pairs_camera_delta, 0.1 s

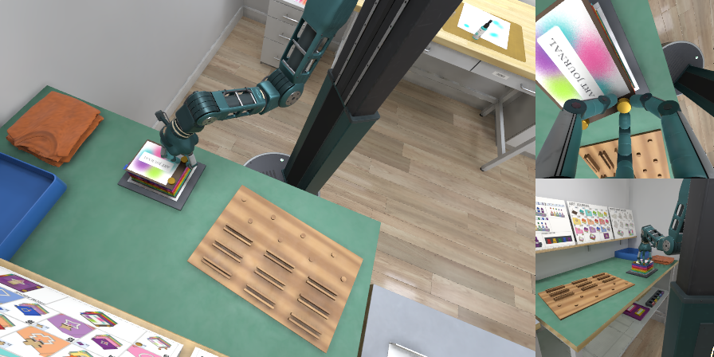R -257 -60 845, -15 42 89, 97 -13 22, 23, tips 0 -22 153, 15 9 152, -17 10 152. Base. Camera 863, 15 -43 -89

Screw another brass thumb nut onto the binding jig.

position x=-1 y=+0 z=-1 rotation rx=-2.4 ry=+4.4 rz=+9.9 grip=-21 thumb thumb_x=+0 thumb_y=+12 thumb_z=-5 index index_x=-13 index_y=-7 index_z=-8 middle middle_x=+14 middle_y=-8 middle_z=-8 | base forward=+0 left=+0 turn_left=+0.0
